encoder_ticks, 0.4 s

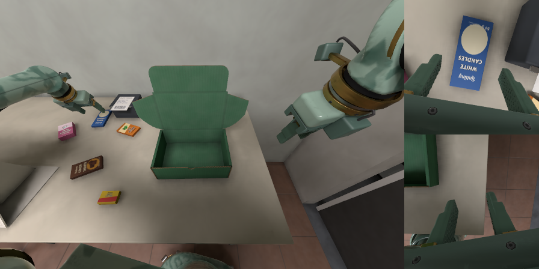R joints 131 44 -91 128 134 -105 92, 436 -139 242, 27 6 -96, 43 -90 6, 40. L joints 103 74 -99 68 107 -67 31, 584 619 74, 40 12 -91, 29 -96 0, 79. Torso joints 213. Base. Head 12 48. Camera 200 16 464, 65 14 -74, 21 -98 0
3538,2545,1011,3504,3573,856,3093,40,3223,2887,927,2817,3261,1282,2402,79,213,0,0,2048,2184,2594

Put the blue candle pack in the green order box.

3538,2545,1012,3504,3574,856,3093,40,3164,2847,924,2763,3259,1348,2373,79,213,0,0,2048,2184,2594
